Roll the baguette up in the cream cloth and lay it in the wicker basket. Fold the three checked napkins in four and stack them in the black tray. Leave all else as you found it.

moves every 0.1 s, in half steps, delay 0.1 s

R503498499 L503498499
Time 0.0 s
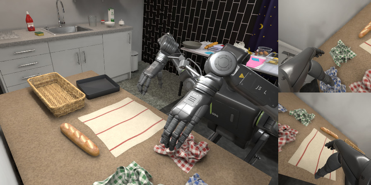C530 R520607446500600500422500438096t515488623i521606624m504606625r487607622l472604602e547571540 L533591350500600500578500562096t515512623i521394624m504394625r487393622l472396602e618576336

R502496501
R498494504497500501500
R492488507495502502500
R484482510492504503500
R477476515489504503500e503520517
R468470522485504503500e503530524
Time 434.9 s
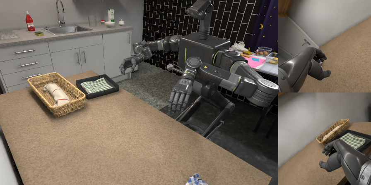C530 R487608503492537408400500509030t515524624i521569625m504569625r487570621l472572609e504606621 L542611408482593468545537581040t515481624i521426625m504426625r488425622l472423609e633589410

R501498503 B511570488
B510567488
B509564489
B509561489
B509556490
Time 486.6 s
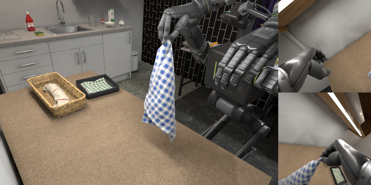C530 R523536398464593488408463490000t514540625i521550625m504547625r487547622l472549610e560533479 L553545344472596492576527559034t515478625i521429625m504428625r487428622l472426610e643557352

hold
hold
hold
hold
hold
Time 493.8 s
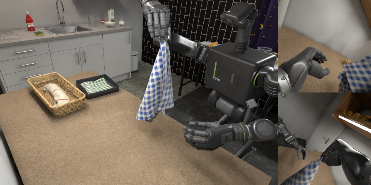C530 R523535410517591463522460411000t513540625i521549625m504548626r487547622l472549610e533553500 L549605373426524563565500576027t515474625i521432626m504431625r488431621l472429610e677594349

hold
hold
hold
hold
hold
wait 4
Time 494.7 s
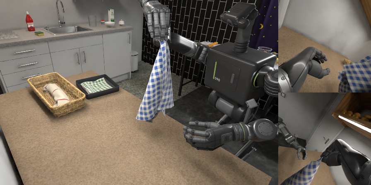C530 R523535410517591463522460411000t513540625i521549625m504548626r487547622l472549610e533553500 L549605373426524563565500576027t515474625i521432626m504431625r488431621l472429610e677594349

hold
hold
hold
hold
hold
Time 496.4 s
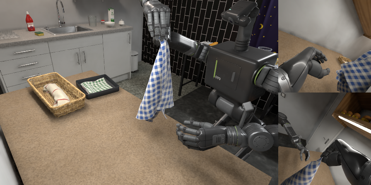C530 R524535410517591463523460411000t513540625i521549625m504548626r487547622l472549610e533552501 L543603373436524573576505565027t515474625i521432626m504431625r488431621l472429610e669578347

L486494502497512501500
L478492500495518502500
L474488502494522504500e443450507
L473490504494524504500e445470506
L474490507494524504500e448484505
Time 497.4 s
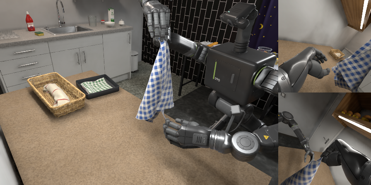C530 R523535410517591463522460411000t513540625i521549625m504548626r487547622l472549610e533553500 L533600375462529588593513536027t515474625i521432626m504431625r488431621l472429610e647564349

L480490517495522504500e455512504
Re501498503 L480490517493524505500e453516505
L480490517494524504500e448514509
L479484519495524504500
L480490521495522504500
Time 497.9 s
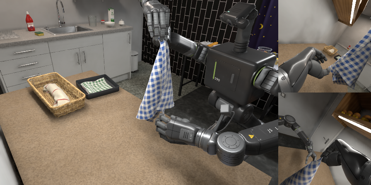C530 R523535410517591463522460411000t513540625i521549625m504548626r487547622l472549610e533552500 L529598378479532593597518516027t515474625i521432626m504431625r488431621l472429610e636567351

L478490520495522506500
L478490520494522504500
L480488521494524504500
L483488520494522504500
L485490520495518504500
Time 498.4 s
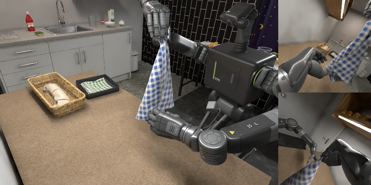C530 R523535410517591463522460411000t513540625i521549625m504548626r487547622l472549610e533552500 L524596383497536593598521496027t515474625i521432626m504431625r488431621l472429610e623568355

L487492516496514503500
L493494514497510501500
L495496509499506502500
L500496504
hold
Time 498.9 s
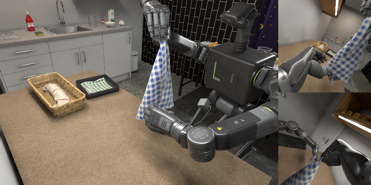C530 R523535410517591463522460411000t513540625i521549625m504548626r487547622l472549610e533552500 L522595385505538593596523486027t515474625i521432626m504431625r488431621l472429610e615569359

hold
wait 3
R503498504500498500500 L504498505499502497500
R506498505497496501500 L506498505
R508498506497494501500 L510498507499504497500
R509498509500492500500 L512498508499504497500
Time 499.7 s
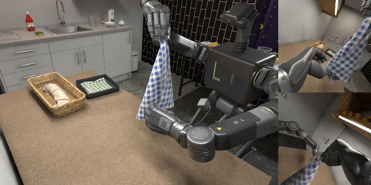C530 R524535410518591463524459412000t513540625i521549625m504548626r487547622l472549610e533552500 L523595385506538592596522485027t515474625i521432626m504431625r488431621l472429610e615569360

R512498508500488500500 L515496510498506495500
R513498509500486500500 L517496511498506495500
R512500508500488500500 L517498511499508493500
R511500510500488500500 L516500513499508493500
R512498508500488500500 L516498513499508493500
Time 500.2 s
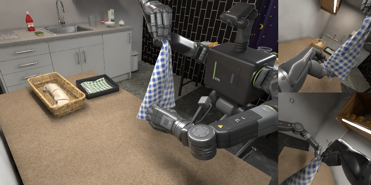C530 R526535412521591464532459414000t513540625i521549625m504548626r487547622l472549610e533553499 L526595387512538592596518480027t515474625i521432626m504431625r488431621l472429610e616568359

R513498509500486500500 L516498513498506495500
R513498509498486499500 L517498511498506495500
R513500509498486499500 L517498511501506494500e504506497
R511500510500488500500 L517498511501508494500e498508499
R513498509500488500500 L515498510501508494500e497506501
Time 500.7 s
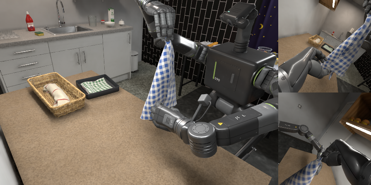C530 R529536413525591466541458419000t513540625i521549625m504548626r487547622l472549610e534553497 L530596389519537591596513475027t515474625i521432626m504431625r488431621l472429610e616567359

R513498509500488500500 L515496510498508495500
R513500509500486500500 L516498513499506493500
R513498509500486500500 L516498513501506494500
R513498509500486500500 L517498511501506494500
R513498509500488500500 L515500510501508494500
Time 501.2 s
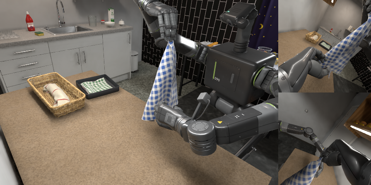C530 R532536414529591469550458424000t513540625i521549625m504549626r487547622l472549610e535552495 L534596391526536590595507469027t515474625i521432626m504431625r488431621l472429610e617566359

R513500509500488500500 L514498512501508494500
R512500511498488499500 L514500512501508494500
R511500510498486499500 L516498513501506494500
R511498510500488500500 L514498512500506496500
R512498508500488500500 L513498509500506496500
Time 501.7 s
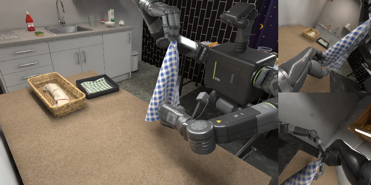C530 R534536416532590472557458430000t513540625i521548625m504549626r487547622l472549610e536552492 L538596393534533588593503463027t515474625i521432626m504431625r488431621l472429610e617566359

R512498508500490500500 L512500508500506496500
R508500506500492500500 L510498507502504496500
R506498505 L507498508502504496500
R506498505500496500500
hold
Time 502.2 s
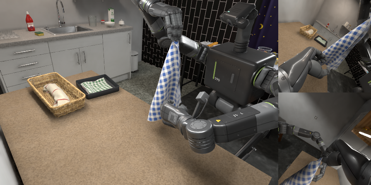C530 R536536417534590475562458434000t513540625i521548625m504549626r487547622l472549610e538551490 L540596395538531587592500460027t515474625i521432626m504431625r488431621l472429610e617566359

L503498504
hold
hold
hold
hold
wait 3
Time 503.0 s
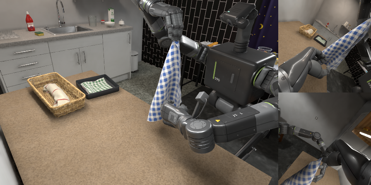C530 R537536417535590475563458435000t513540625i521548625m504549626r487547622l472549610e538551490 L540596395539531587591500459027t515474625i521432626m504431625r488431621l472429610e617566359

R502500505
hold
hold
R502498505
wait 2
L502500505t500498500i500501500r500503500l500503500
L503502511t500494499i500504499m500501500
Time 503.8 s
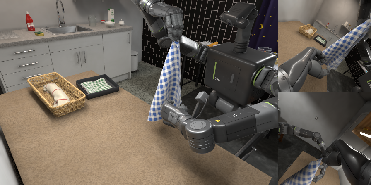C530 R537536417535590475563458435000t513540625i521548625m504549626r487547622l472549610e538551490 L540596395539531587591500459027t515474625i521432626m504431625r488431621l472429610e617566359

L503504515t500498500i500502500m500502500r500502500
L506504519t500497499i500502500m500501500r500501500
L507504522t500493498i500504499m500501499
L509504522t500501500i499500500m500502500
L508506524i500499500
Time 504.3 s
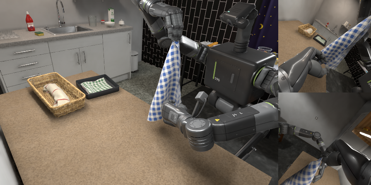C530 R537536417535590475563458435000t513540625i521548625m504549626r487547622l472549610e538551490 L541598398539531587591500459017t515467623i521437625m504433624r488434621l472432610e618566358

L509506522
L509506522
L510504521
R503498504 L511504519
L510502516
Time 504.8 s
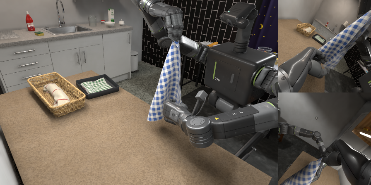C530 R537536417535590475563458435000t513540625i521548625m504549626r487547622l472549610e538551490 L543600403539531587591500459021t515471624i521435625m504435625r488434621l472432610e620565357

L509502514
L506500510
L504500506
hold
hold
hold
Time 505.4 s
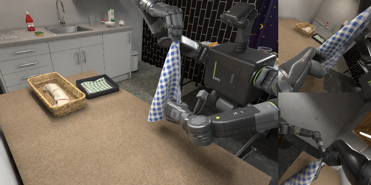C530 R537536417535590475563458435000t513540625i521548625m504549626r487547622l472549610e538551490 L545600405539531587591500459021t515471624i521435625m504435625r488434621l472432610e621565357

Lt500496500i500504500m500504500r500505500l501506500
hold
L500498504t500496500i500504500m500505500r500505500l500506500
Lt500497500i500504500m500505500r500505500l500506500
Lt500497500i500504500m500505500r500505500l500506500
Lt500497500i500505500m500505500r500505500l500506500
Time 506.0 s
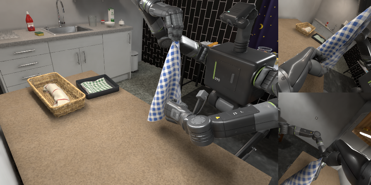C530 R537536417535590475563458435000t513540625i521548625m504549626r487547622l472549610e538551490 L544601405539531587591500459010t515466624i521441625m504442625r488441622l472441610e621565357

Lt500496500i500505500m500505500r500505500l500505500
Lt500496500i500505500m500505500r500505500l500505500
Lt500496500i500505500m500505500r500505500l500506499
Lt500496500i500505500m500505500r500505500
L503496504t500495500i500506499m500505500r500505500
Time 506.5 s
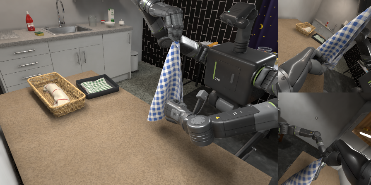C530 R537536417535590475563458435000t513540625i521548625m504549626r487547622l472549610e538551490 L544601405539531587591500459000t515462625i521447626m504449626r487449622l472450609e621565357

Lt500493500
Lt500494499i499504499m500502499
Lt501489497i499507498m500504498
Lt502483494i499510496m500506497
Lt502480493i499511496
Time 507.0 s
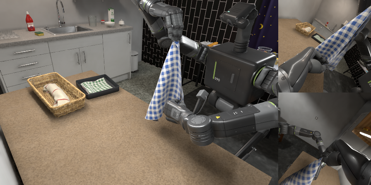C530 R537536417535590475563458435000t513540625i521548625m504549626r487547622l472549610e538551490 L545600406539531587591500459000t514462626i522449626m504451626r487453622l472451609e621565357

Lm501506497
hold
Li497511496
hold
hold
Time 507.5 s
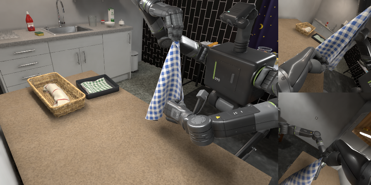C530 R537536417535590475563458435000t513540625i521548625m504549626r487547622l472549610e538551490 L545600406539531587591500459000t513461625i521450626m504452626r487453622l472451609e621565357

hold
hold
hold
hold
hold
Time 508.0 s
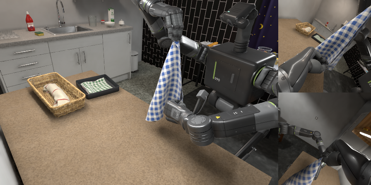C530 R537536417535590475563458435000t513540625i521548625m504549626r487547622l472549610e538551490 L545600406539531587591500459000t512461625i520449626m504452626r487453622l472451609e621565357

hold
hold
hold
hold
hold
hold
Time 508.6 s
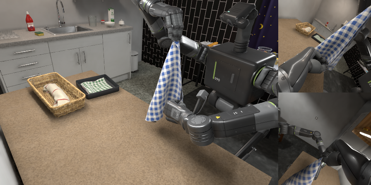C530 R537536417535590475563458435000t513540625i521548625m504549626r487547622l472549610e538551490 L545600406539531587591500459000t512461625i520449626m504452626r487453622l472451609e621565357

hold
hold
hold
hold
hold
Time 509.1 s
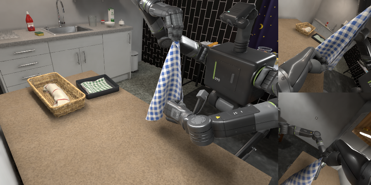C530 R537536417535590475563458435000t513540625i521548625m504549626r487547622l472549610e538551490 L545600406539531587591500459000t512461625i520449626m504452626r487453622l472451609e621565357

hold
hold
R504496505500504500500 L502494496497498501500
R507494504500508500500 L505492491495498502500
R509492505503514499500 L507488481491496504500
R512492504503518499500 L508484475490494506500
